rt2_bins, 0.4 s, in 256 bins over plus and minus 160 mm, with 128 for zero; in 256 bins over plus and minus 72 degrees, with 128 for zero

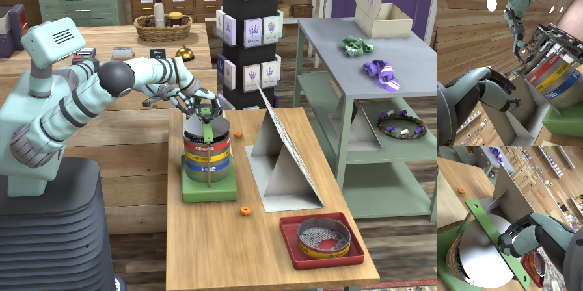R 555 30 1039, 1 0 -100, 97 26 1, 23, tips 13 22 104, 18 59 105, 4 58 105. L 500 230 965, 55 -61 -57, -38 43 -82, 19, tips 12 -24 104, 18 -55 105, 4 -55 105. Base. Camera 487 -1530 1847, 6 86 -51, 100 -7 -1

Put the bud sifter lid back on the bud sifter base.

0 128 128 125 128 129 128 228 128 128 128 128 128 128 128 128 128 128 128 128 128 128 128 193 128 128 128 128 128 128 128 128 128 128 128 128
